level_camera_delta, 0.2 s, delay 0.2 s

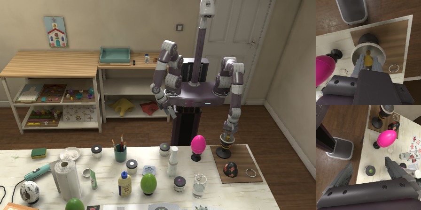R 144 1116 1404, 52 84 -15, 37 -38 -85, 94. L 549 1236 1321, 0 100 0, 96 0 -29, 26. Base. Camera 1407, 3 59 80, 100 -5 0

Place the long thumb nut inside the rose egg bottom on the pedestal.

R500500500 L500502501500500500474 B500500500
